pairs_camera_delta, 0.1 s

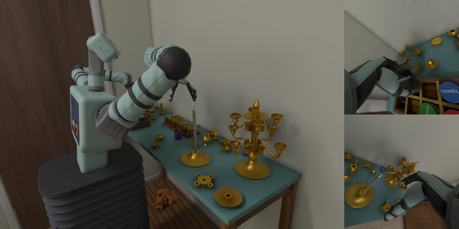R 43 -67 912, 7 94 33, 99 -4 -9, 81, tips 13 -10 103, 18 89 104, 3 90 105. L -253 -106 1545, 6 94 34, -32 34 -89, 42, tips 14 -10 105, 19 -65 106, 3 -64 105. Base. Camera 580, -6 -94 -33

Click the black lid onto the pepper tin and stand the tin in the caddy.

R: position x=+0 y=+1 z=-3 rotation rx=+0.2 ry=+0.0 rz=+0.0 thumb thumb_x=+0 thumb_y=+0 thumb_z=+0 | L: position x=+0 y=-1 z=-3 rotation rx=+0.1 ry=+0.0 rz=+0.0 grip=-15 thumb thumb_x=+1 thumb_y=-23 thumb_z=-4 index index_x=-2 index_y=+15 index_z=-3 middle middle_x=+0 middle_y=+8 middle_z=-2 | base forward=+3 left=+30 turn_left=+0.0
